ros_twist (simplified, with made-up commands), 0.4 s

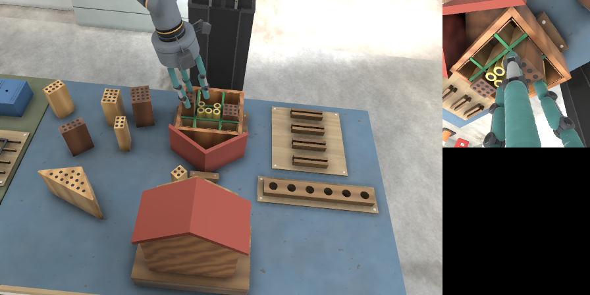R 513 -38 964, 0 25 -97, 0 -97 -25, 49. Base. Camera 1177 45 1666, -58 0 -81, -8 100 6

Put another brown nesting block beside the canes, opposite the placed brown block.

twist: {linear: {x: -0.002, y: 0.000, z: -0.081}, angular: {x: 0.00, y: 0.00, z: 0.00}}
gripper: {position: 0.040}
cmd_vel: {linear: {x: 0.000, y: 0.000}, angular: {z: 0.000}}
